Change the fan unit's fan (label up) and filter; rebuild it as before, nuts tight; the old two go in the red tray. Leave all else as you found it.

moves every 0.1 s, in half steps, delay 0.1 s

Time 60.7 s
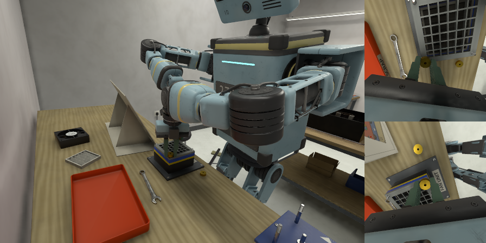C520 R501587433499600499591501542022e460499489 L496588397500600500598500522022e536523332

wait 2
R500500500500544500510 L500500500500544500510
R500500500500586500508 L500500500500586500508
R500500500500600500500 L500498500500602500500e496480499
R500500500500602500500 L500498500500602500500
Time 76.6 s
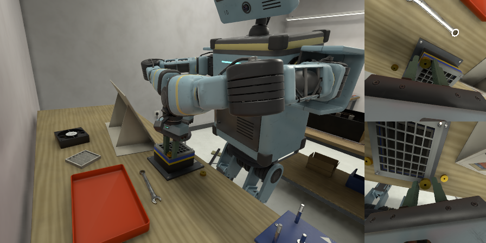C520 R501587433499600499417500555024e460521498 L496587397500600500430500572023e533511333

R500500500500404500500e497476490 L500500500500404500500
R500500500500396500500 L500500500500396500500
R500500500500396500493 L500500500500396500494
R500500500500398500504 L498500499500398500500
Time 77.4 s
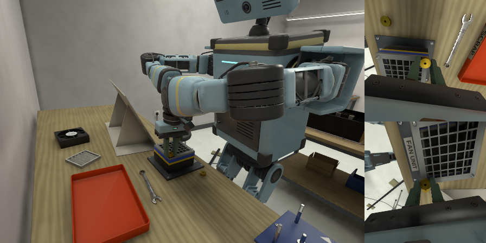C520 R501587433499600499430499429022e460513495 L496587397500600500416500446022e534514333

R500500500500398500500 L498500499500396500500
R500500500500396500500e500478490 L498500499500398500500
R502500501500396500500 L498500499500398500500
R502500501500398500500 L498500499500398500500
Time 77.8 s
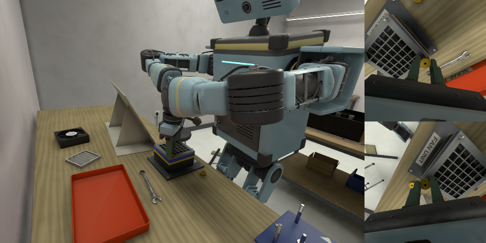C520 R501587433499600499509499400022e459508494 L496587397500600500487500401022e534516332

R502500501500398500500 L498500499500396500500
R500500500500396500500e501478491 L498500499500396500500
R500500500500396500500 L498498499500398500500
R500500500500396500500 L498498499500396500500e501504498
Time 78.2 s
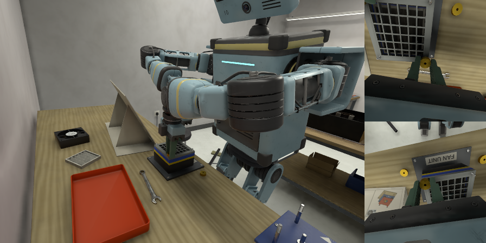C520 R501587433499600499569500428022e459505492 L496587398500600500552500415022e535518332

R500498500500398500500 L498498499500396500500
R500498500500398500500 L498496499500398500500
R500498500500398500500e503478490 L498496499500398500500
R500496500500404500500 L498498499500404500500
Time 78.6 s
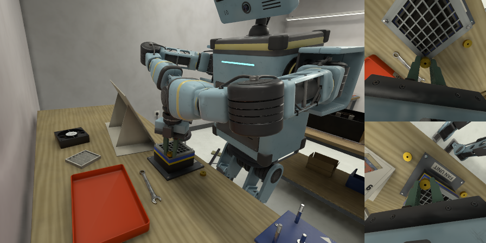C520 R501587433499600499600501497022e460502491 L496587397500600500597500476022e535520332

R500496500500440500500 L500500500500440500500
R500496500500478500500 L500500500500478500500
hold
hold
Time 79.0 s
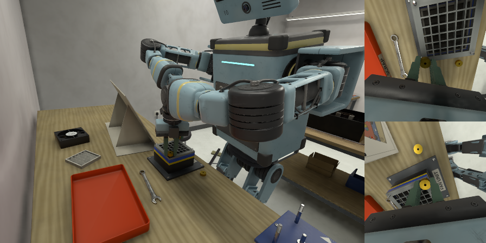C520 R501586433499600499591501542022e460499490 L495587397500600501598500522022e536521332

hold
hold
R500498500 L500496500
R500492500500502500500 L501492498500502500500
R499484502500510500500 L500484497500510500500
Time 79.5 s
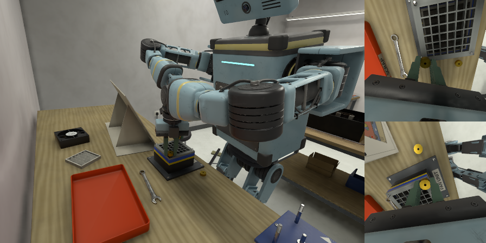C520 R501586433499600499591501542022e460499490 L495586397500600501598500522022e536521332

R498478506500524500500 L500480493500524500500
R492478514503548500500 L503478485500548500500
R487484525503570500500 L506482475500570500500e513476482
R482490534500588500500 L507490463500588500500e521478475
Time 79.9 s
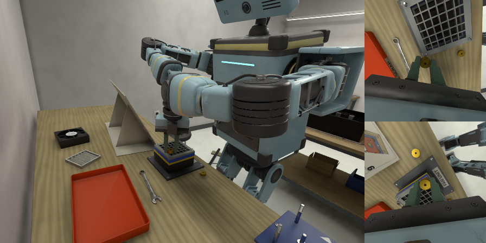C520 R499581436500600500600500509022e460497495 L496582394500600501599500488022e537517329

R478498541500600500500 L507498456500600500500e526484472
R478510541500606500500 L508510459500606500500e524492473
R479516539502608501500 L507516463500610500500
R481526536502608501500 L506526472500610500500
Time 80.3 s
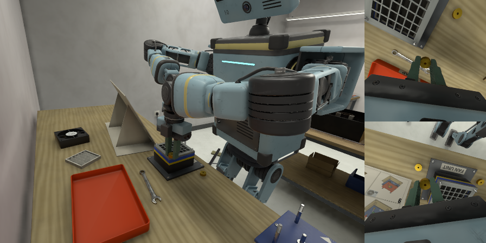C520 R494582444500600500577500436022e461500508 L498583385500600501561500421022e543515323

R484534533500608500500 L504536478499608502500
R483538530500608500500e508534540 L502544484499608502500
R484538528500608500500e508532536 L501548488500608500500
R484540528500610500500e510534537 L503550490500610500500e500508500
